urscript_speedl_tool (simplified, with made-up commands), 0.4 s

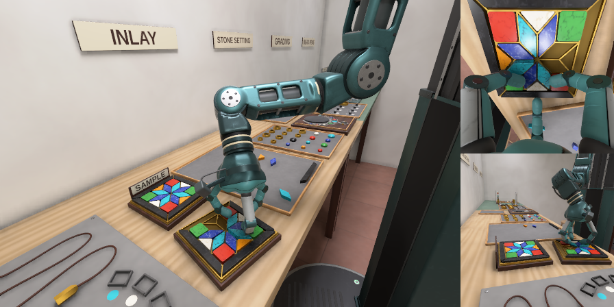R 9 328 374, 0 100 -1, -20 1 98, 44, tips 0 -31 137, 26 15 137, -26 15 137. Base. Camera 352, -2 41 91, 100 5 0

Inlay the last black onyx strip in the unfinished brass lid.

speedl(in_tool([0.001, 0.005, -0.109, 0.01, 0.01, -0.03]), a=5)
rq_move(179)
set_thumb([0.000, 0.000, 0.000])
set_index([0.000, 0.000, 0.000])
set_middle([0.000, 0.000, 0.000])
set_base([0.000, 0.000, 0.000])
